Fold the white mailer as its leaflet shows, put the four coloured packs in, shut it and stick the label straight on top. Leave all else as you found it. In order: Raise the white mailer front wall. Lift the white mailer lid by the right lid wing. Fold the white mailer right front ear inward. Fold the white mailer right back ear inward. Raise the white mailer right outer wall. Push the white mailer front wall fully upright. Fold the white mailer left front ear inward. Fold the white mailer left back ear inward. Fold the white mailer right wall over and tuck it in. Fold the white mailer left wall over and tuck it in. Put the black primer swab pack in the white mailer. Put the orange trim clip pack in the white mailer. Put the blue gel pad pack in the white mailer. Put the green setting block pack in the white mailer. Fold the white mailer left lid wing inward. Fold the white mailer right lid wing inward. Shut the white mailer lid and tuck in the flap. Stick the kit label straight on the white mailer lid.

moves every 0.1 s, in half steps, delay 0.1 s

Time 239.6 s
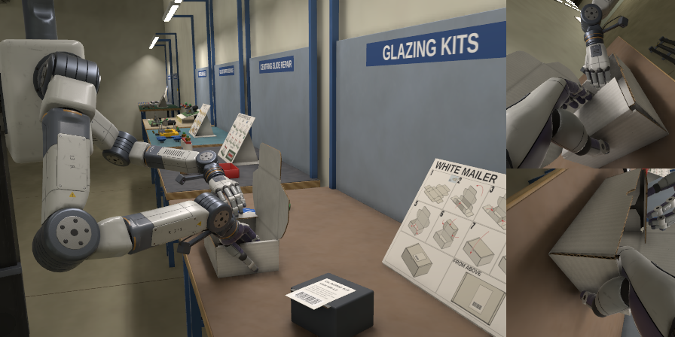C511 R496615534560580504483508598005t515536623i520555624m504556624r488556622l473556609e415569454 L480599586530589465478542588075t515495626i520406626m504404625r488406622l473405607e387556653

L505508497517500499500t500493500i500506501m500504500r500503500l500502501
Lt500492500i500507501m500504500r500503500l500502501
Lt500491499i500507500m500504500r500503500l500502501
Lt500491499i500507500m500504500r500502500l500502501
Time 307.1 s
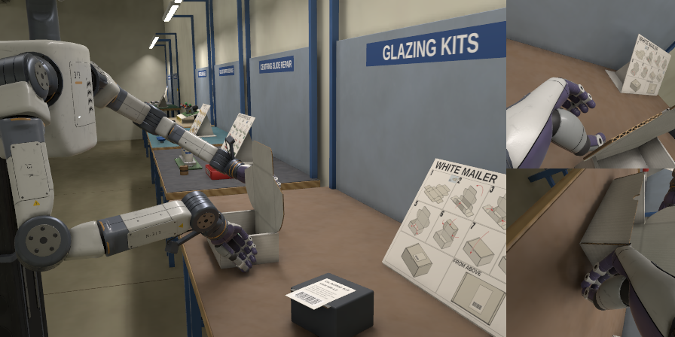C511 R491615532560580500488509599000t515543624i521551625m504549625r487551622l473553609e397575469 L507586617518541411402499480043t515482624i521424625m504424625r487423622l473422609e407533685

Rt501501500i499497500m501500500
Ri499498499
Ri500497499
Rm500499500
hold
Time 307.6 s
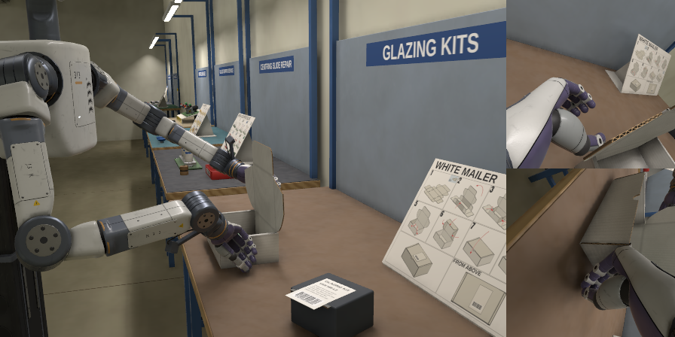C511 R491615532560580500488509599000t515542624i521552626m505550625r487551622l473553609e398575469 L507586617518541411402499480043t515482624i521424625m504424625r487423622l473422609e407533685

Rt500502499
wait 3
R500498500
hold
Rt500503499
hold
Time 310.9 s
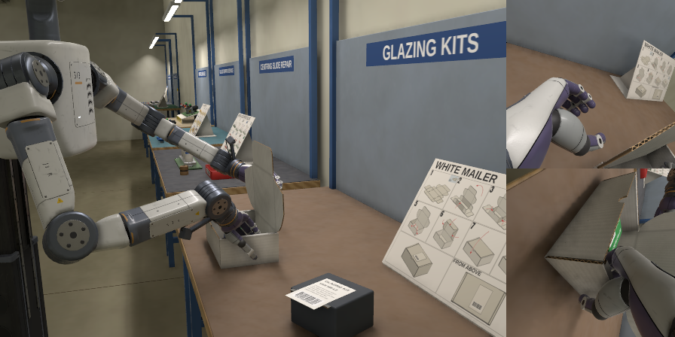C511 R496613548560580503483509598021t515531624i521565625m504567625r487568622l472570609e407576478 L509587621523541412403502476043t515482624i521424625m504424625r487423622l473422609e405535685

hold
Rt500503500i500497500m500496500r500495500l500495500
Rt500504500i500496500
Ri500496500m500496500r500495500l500495500
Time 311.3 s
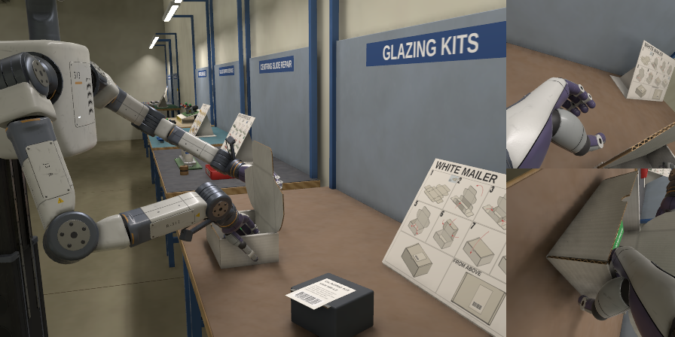C511 R496613548560580503483509598021t515529624i521565625m504565625r487566622l472567609e407576479 L509587621523541412403502476043t515482624i521424625m504424625r487423622l473422609e405535685

Rt500503500i500496500m500496500r500495500l500495500
Rt500503500i500496500m500496500r500495500l500495500
Rt500503500i500496500m500496500r500495500l500495500
Rt500503500i500496500m500496500r500495500l500495500
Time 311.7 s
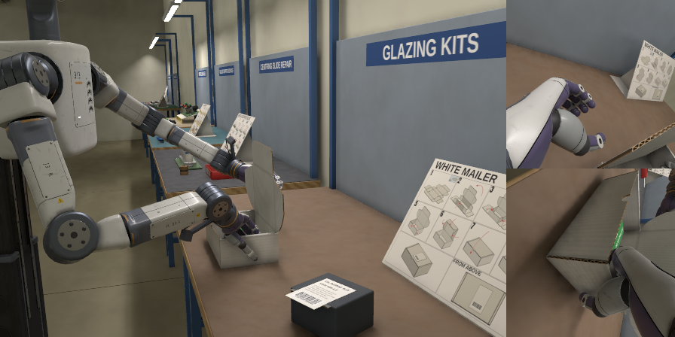C511 R496613548560580503483509598012t515533624i521560625m504560625r487559622l472561609e407576479 L509587622523541412403502476043t515482624i521424625m504424625r487423622l473422609e405535685

Rt500503500i500495500m500496500r500495500l500495500
Rt500499500i500495500m500496500r500500499l500495500
Rm500501500r500501499l500496500
Rt501510497i500496498m500499499r500498499l500499500
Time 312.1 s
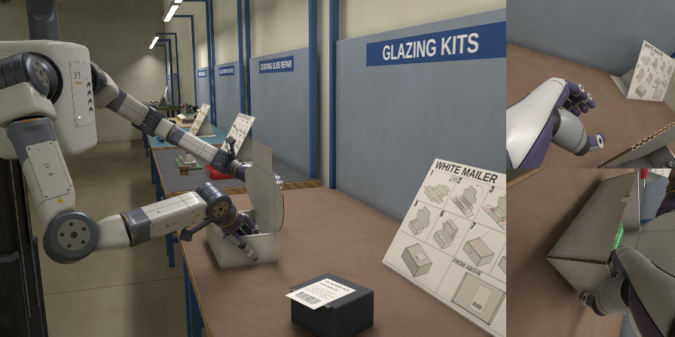C511 R496613548560580503483509598008t515534624i521556626m504557625r487557622l472555609e407576479 L509587622523541412403502476043t515482624i521424625m504424625r487423622l473422609e405535685

Rt502522493i499491496m500496498
Rt503528488i499487494m500493497r501497499l501499500
R500506500r501496499l501498499
R500512500i499485494m500492497l501497499
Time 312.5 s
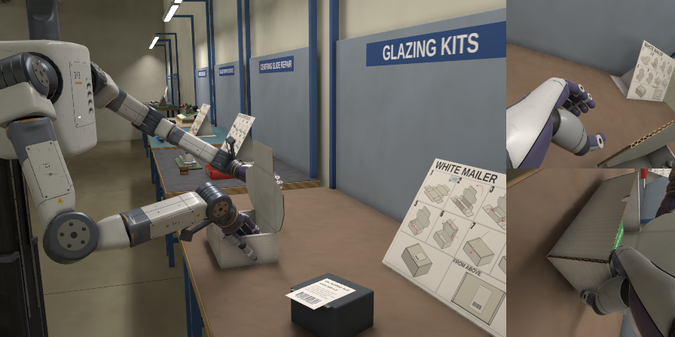C511 R496613548560580503483509598004t516537624i521556625m504557625r487556621l472555610e407576479 L509587621523541412403502476043t515482624i521424625m504424625r487423622l473422609e405535685

R498518501
R500524500501500502500t503526489i499486494
Rm501494497
hold
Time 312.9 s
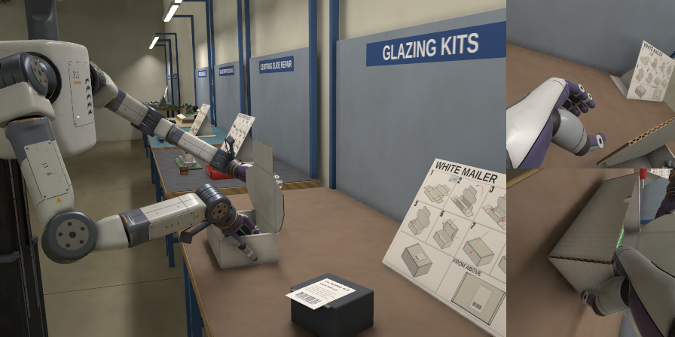C511 R496614548561579504483508598004t515536624i521555625m504555624r488555622l472554609e407576479 L509586621523541412403502476043t515482624i521424625m504424625r487423622l473422609e405535685

hold
L484504499
L463504496499502503500
L452502487
L458498478
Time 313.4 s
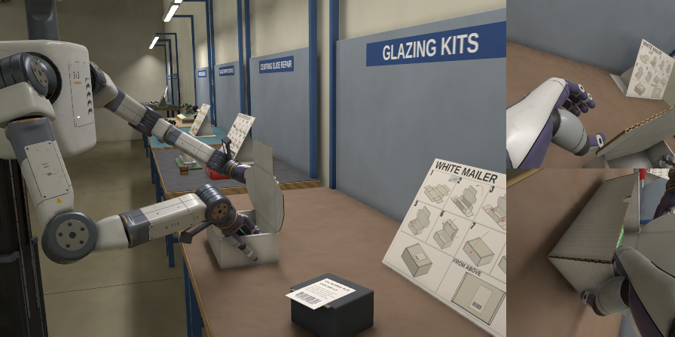C511 R496614548561579504483508598004t515536624i521554625m504555624r488555622l472554609e407576478 L504587621522541411403502476043t515482624i521424625m504424625r487423622l473422609e402535686

L464498466500500500500
L473494457
L483490450t501504500
R500522500 L491490449
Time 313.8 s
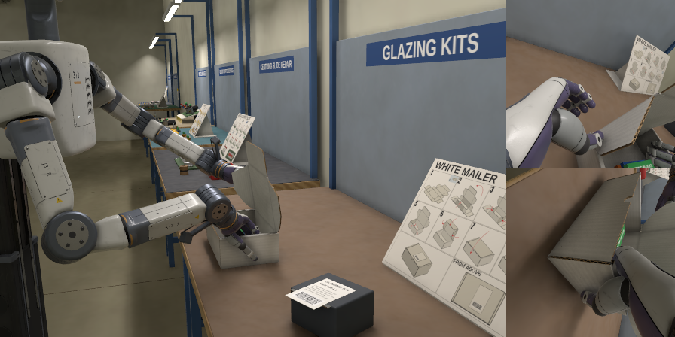C511 R496614548561579504483508598004t515536624i521555625m504555624r488555621l472554609e407576478 L496586615522541412403501476039t514478624i521424625m504424625r487423622l473422609e395536687

L497494466t503507501
L502498486
Lt503505501
Lt503503500
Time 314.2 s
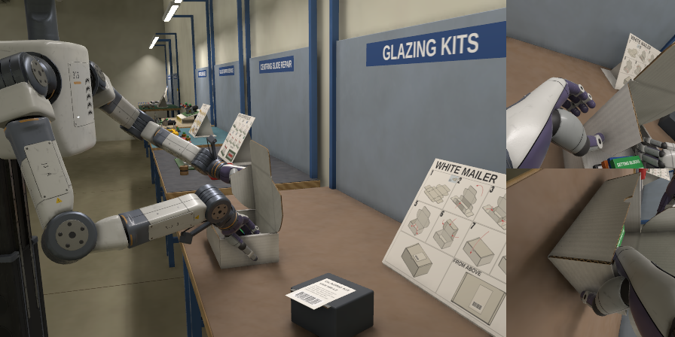C511 R496614548561579505483508598004t515536624i521555625m504555624r488555621l472553609e407576478 L494584609522541411403502476043t514482624i521424625m504424625r487423622l473422609e395538686

L505502497
hold
hold
Lt502500500
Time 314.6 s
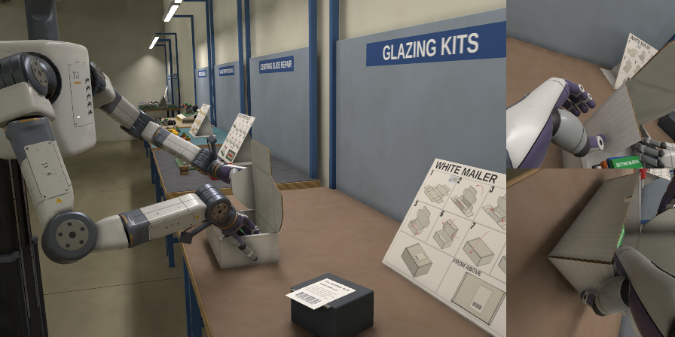C511 R496614548561579504483508598004t515536624i521554625m504555624r488555621l472554609e407576478 L494584609522541411403501477045t515484624i521424625m504424625r487423622l473422609e395538686

L506502490500500500500t501497500i500501500r500503500l500502500
L510500471501500497500t501485498i500507499m500503499
L516498459t501475495i500512498m500506499r500505500l500505500
L520500462t503465489i499518496m500510498r500505500l500505500
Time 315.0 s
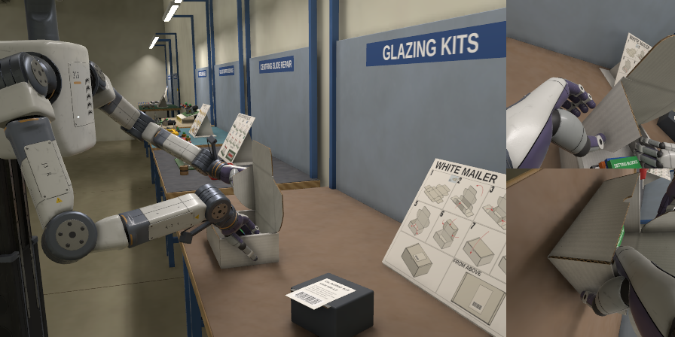C511 R496614548561579504483508598004t515536624i521554625m504555624r488555621l472554609e407576478 L495584606522541411403503477041t515481624i521426625m504425625r487425622l473423609e396540685

L521500470t503469488i499517496m500509498
L520502477t503478491i499519495m500510498r500505500l500504500
L518502483t502487495i500518494m500509498r500507500l500507500
L516502488i500518494m501508499r500507500l500508500
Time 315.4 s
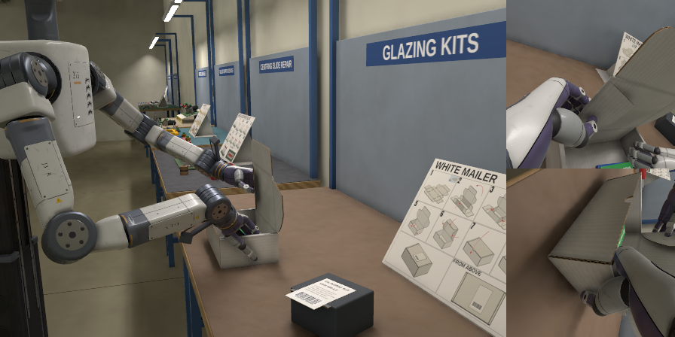C511 R496614548561579504483508598004t515536624i521555625m504555624r488555621l472553609e407576478 L498583600523541412403503477001t516453617i520438623m504436622r487431622l473429609e400542682

L514504487500502500500t502487495i500519494m501507499r500507500l500507500
L515504484t502485494m500507499l500505500
L513506485t502484493i500519493m500508498r500504500l500504500
Lt502482492i499520492m500509497r501506498l500503500
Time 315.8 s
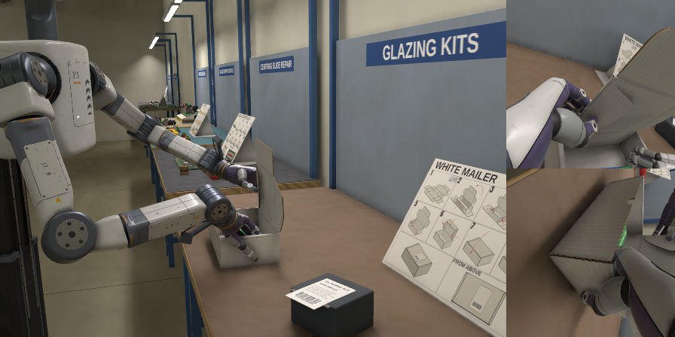C511 R496614548561579504483508598004t515536624i521554625m504555624r488554621l473552609e407576478 L501582599523541412403504477000t516455619i521440624m504439624r487438622l473437610e403542681

hold
Lt501481491r501506497l500502500
hold
Li503520491m501509496r500505498l501503499
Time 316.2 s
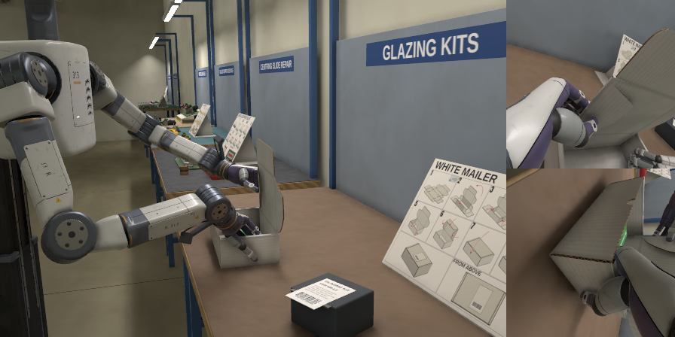C511 R496614548561579504484508598004t515536624i521554625m505555624r488554621l473552609e407576478 L502582599523541412403504477000t515456619i517441624m504440624r488440622l472440610e403542681

hold
hold
Li493517492l500501500
Lt500488495i493510496m500505498r500502499
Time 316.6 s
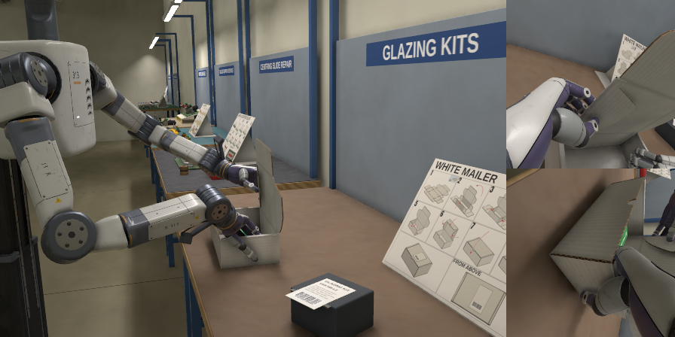C511 R496614548561579504484508598004t515536624i521554625m505554624r488554621l473552609e407576478 L502582599523541412403504477000t517457620i529443624m505441624r487440622l473442609e403542681

Lt500499500i500501500m500501500r500501500l500499500
Lt501502500i503499500m500498500r500498500l501498500
Lt501502500i502498500l500497500
Li501499500l500498500
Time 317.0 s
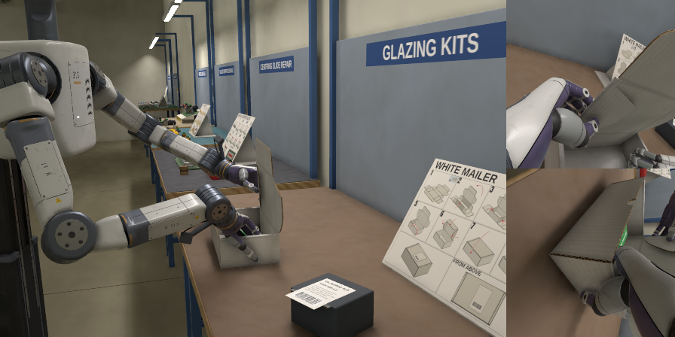C511 R496614548561579504484508598004t515536624i521554625m505554624r488554621l473552609e407576478 L502583599523541412403504477003t516458620i527441624m505440624r487439622l473441609e403542681

hold
L501504502499502503500t500509502i500494500m500494500r501494500l501494500
L499502512499506503500t499514504i497492501m499492501r501493500l501492500
L497500521499506503500t499520504i495488501m499488501r501490500l501486499
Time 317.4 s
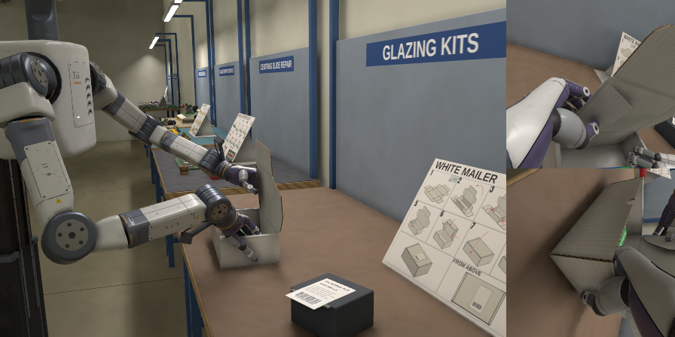C511 R496614548561579504484508598004t515536624i521554625m505555624r488554621l473552609e407576478 L501583598522541411403503478009t516462621i528438625m505437624r487436622l472436609e404542681

L495502531t499518502i494491500m500494501r500494500l500491500
L492504535500502500500t500518501i496493500m500495501r500494500l500493500
L492504539t500513500i498497500m500498500
L497504546t500501500m500498500
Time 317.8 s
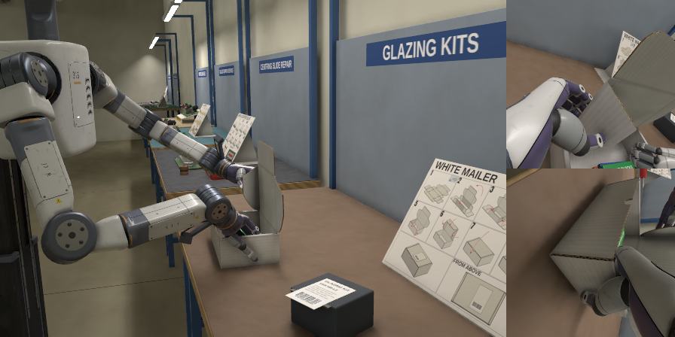C511 R496614548561579504484508598004t515536624i521554625m505555624r488554621l473553609e407576478 L499583603519541411402503481043t515484625i522426625m504427625r488426622l473424609e403537684

L502506550t500494500l500499500
L503506545t500492500
L504504522
hold
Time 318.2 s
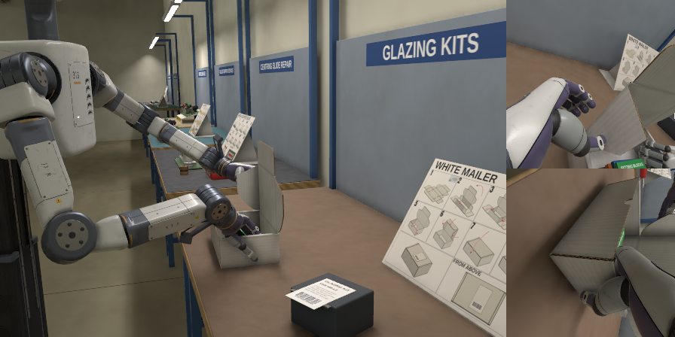C511 R496614548561579504484508598004t515536624i521554625m505555624r488554621l473553609e407576478 L498583612519541411402503481045t515484625i521424625m504425625r488424622l473422609e400533687

hold
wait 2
L505504502
L507506501
hold
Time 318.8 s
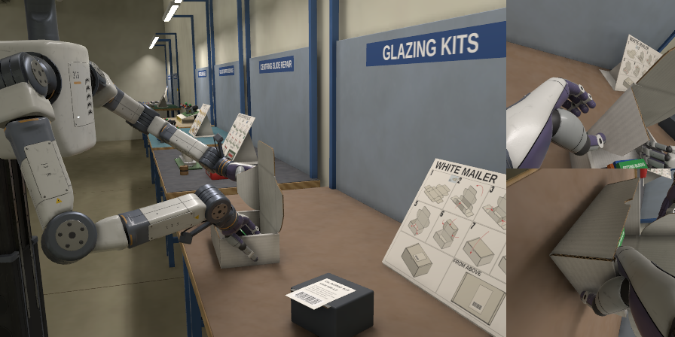C511 R496614548561579504484508598004t515536624i521554625m505555624r488554621l473553609e407576479 L499583613519541411402503481043t515482625i521424625m504425625r488424622l473422609e400533687

hold
hold
hold
Le507490501
hold
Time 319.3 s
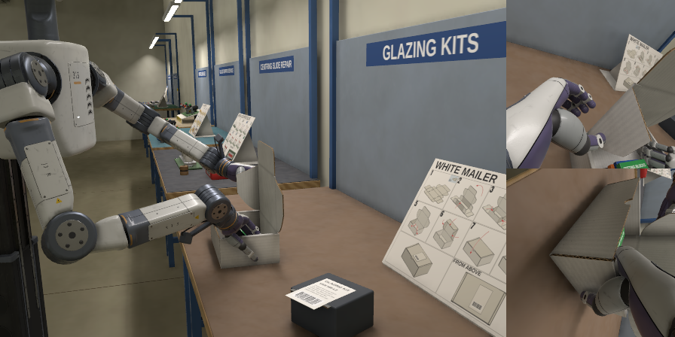C511 R496614548561579504484508598004t515536624i521554625m505555624r488554621l473553609e407576479 L499584613518541411402503481043t515482625i521424625m504425625r488424622l473422609e401533687

Le515480504
hold
Le517478503
Le519476502
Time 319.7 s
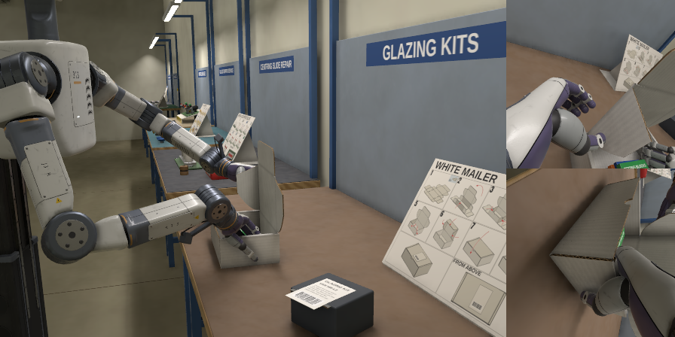C511 R496614548561579504484508598004t515536624i521554625m505555624r488554621l473553609e407576479 L499584613518541411402503481043t515482625i521424625m504425625r488424622l473422609e403530688

L505500502e521472503
Le521476501
Le521474501
Le526470499
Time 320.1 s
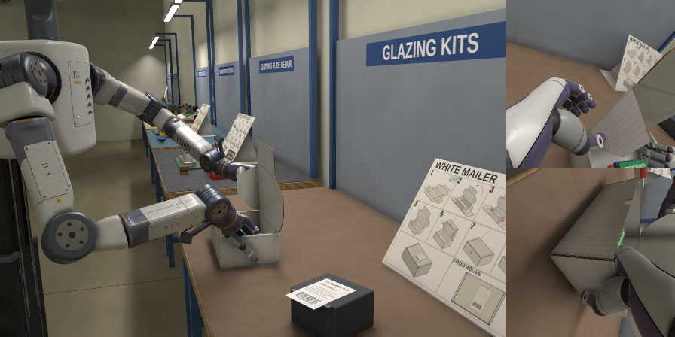C511 R496614548561579504484508598004t515536624i521554625m505555624r488554621l473553609e407576479 L499584613519541411402503481043t515482625i521424625m504425625r488424622l473422609e407525688

Le526468499
Le527470496
L504504500
hold
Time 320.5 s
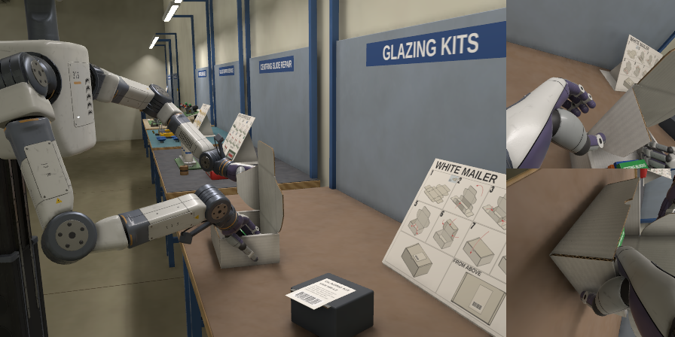C511 R496614548561579504484508598004t515536624i521554625m505555624r488554621l473553609e407576479 L499584613519541411402503481043t515482625i521424625m504425625r488424622l473422609e412518688

hold
hold
L469496508e476488514
L434488516
L416486518505504497500
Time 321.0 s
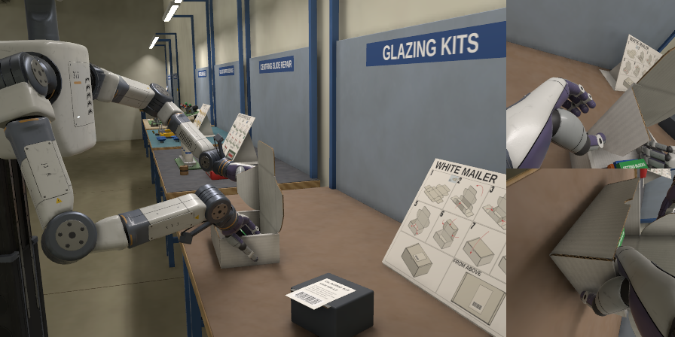C511 R496614548561579504484508598004t515536624i521554625m505555624r488554621l473553609e407576479 L497583613518541411402503481043t515482625i521424625m504425625r488424622l473422609e411517689

L420488513514510493500
L448496502521516488500
L477502493526520485500
L494506487528520485500
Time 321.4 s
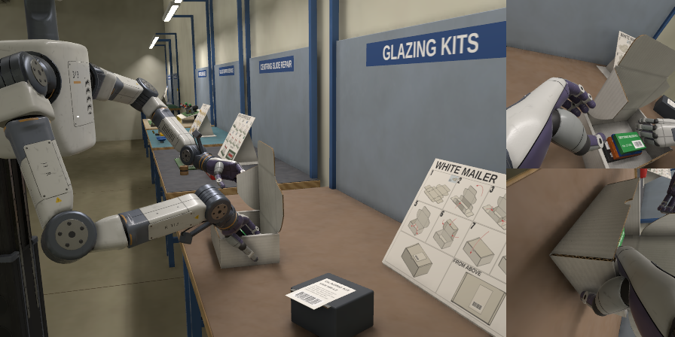C511 R496614548561579504484508598004t515536624i521554625m505555624r488554621l473553609e407575479 L480581616516548414401509487043t515482625i521424625m504425625r488424622l473422609e398512694

L499508489528520485500t500499500i500501500r500502500l500502500
L498508490528520485500t500494499i500503500m500502500
L498506490530518484500t500499500i500501500m500501500
L498504487530518484500t500493499i500504500m500503500
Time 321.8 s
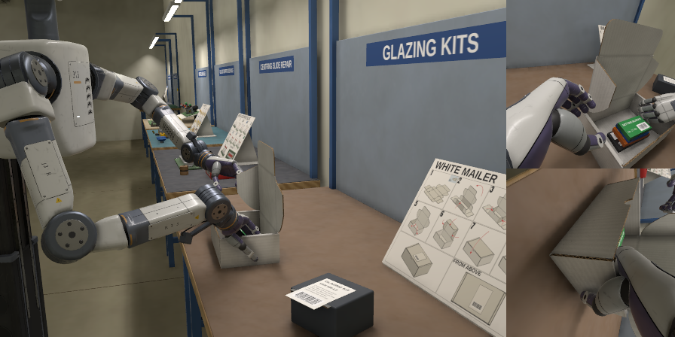C511 R496614548561579504484508598004t515536624i521554624m505555624r488554621l473553609e407575479 L478582614510564424403522505041t515481625i521426625m504425625r488426622l473423609e399511694

L498506487530518484500t500501500i500500499m500501500
L499506489528520485500i500499500
L498508490529520486500i500498500m500499500
L499506489530518484500
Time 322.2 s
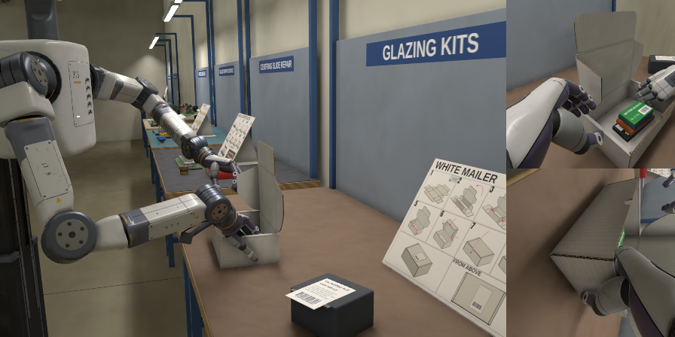C511 R496614548561579504484508598004t515536624i521554625m505555624r488554621l473553609e407575479 L477584612510578438408531524037t515478624i521427625m504427625r488426622l473424609e399511694

L497508488530518484500
L495506489528520485500
L498506490528520485500r500502500l500502500
L498506490528518485500t500494499i500503499m500502499
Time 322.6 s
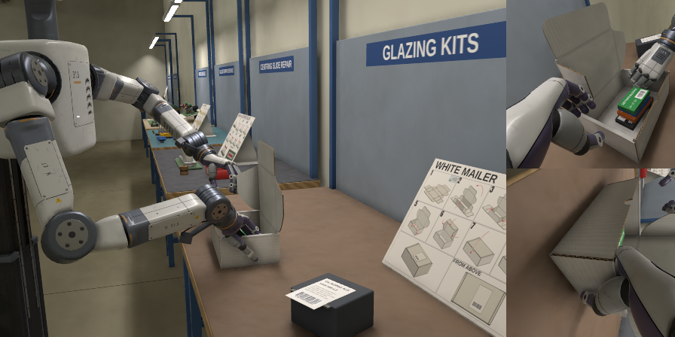C511 R496614548561579504484508598004t515536624i521554624m505555624r488554621l473553609e407575479 L476585611512588455417534544039t515480624i521426625m504426625r488426622l473424609e400512694

L497508488530518484500t500498500i500502500m500502500
L497508488530520484500t500492499i500504500m500502500
L497508488529520486500t500502501i500500501
L497508488528518485500
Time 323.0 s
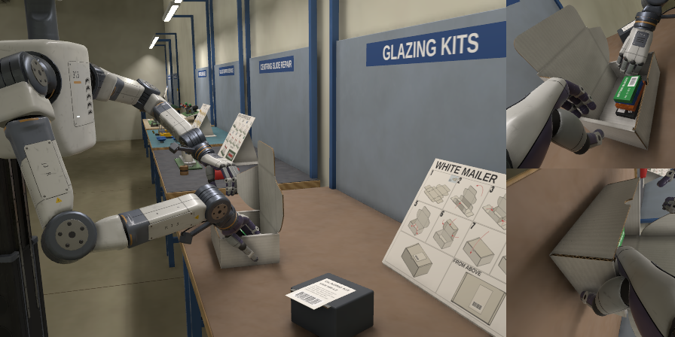C511 R496614548561579504484508598004t515536624i521554625m505555624r488554621l473553609e407575479 L475587609519594473428532562033t515476624i521429625m504428625r488428622l472426609e401513693

L495510489530518484500i500499500
L495510489528518485500
L497508488528520485500
L497508488528520485500
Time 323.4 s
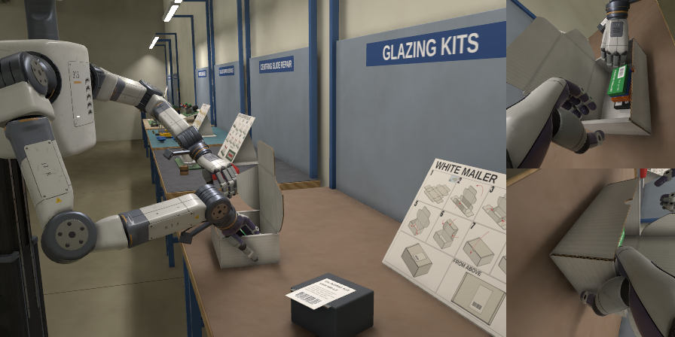C511 R496614548561579504484508598004t515536624i521554625m505555624r488554621l473553609e407575479 L473588607528596490441525577035t515478625i521428625m504428625r488428622l472426609e404514692

L495508489530518484500t500498500r500502500l500502500
L495512489530518484500t500493499i500503500m500501500
L495512489531520485500t500498500i499500500m499500500l500502500
L495512489529520486500t500493499i500503500m500502500
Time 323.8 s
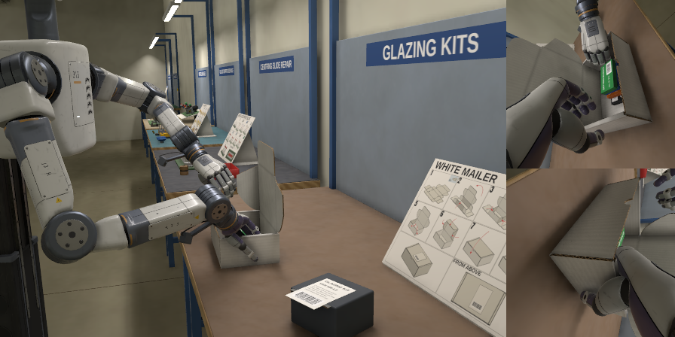C511 R496614548561579504484508598004t515536624i521554625m505555624r488554621l473553609e407575479 L472589605539592506456513589032t515476625i521429625m504429625r488429622l472427609e407516691

L494512487528518485500t500501500i501500500m500500501r500501500l500501500
L492512488530518484500t500496499i500503500m500501500
L492512488528518485500t500503500i500501500m500502500
L499508494516512492500
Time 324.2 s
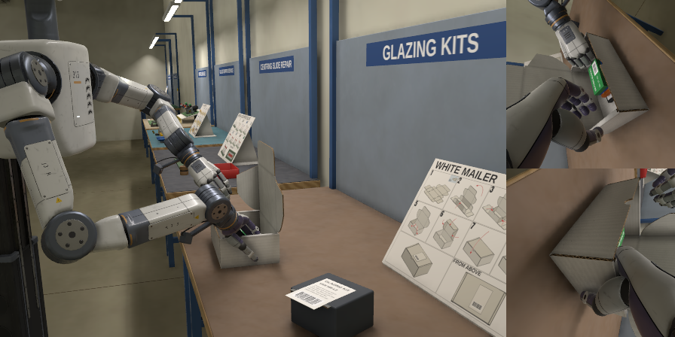C511 R496614548561579504484508598004t515536624i521554625m505555624r488554621l473553609e407575479 L471591603551584519469497595028t515473624i521431625m504429626r488431622l472428609e411519688

L502504499505504497500m500501500
hold
hold
L520522504
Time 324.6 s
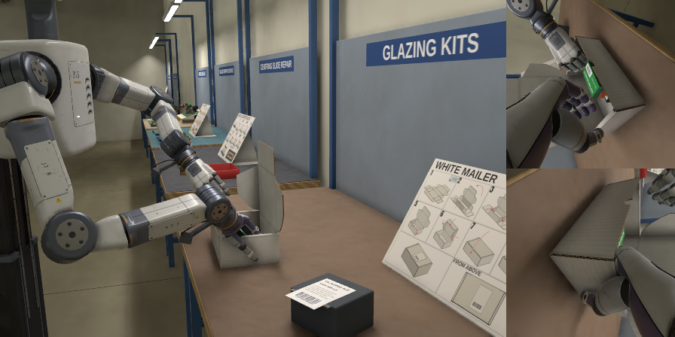C511 R496614548561579504484508598004t515536624i521554625m505555624r488554621l473553609e407575479 L470592602556580522474491596028t515475624i521432625m504431625r488431622l472428609e413520687

L536542505
L544552508498502501500
L542552509
L537550507
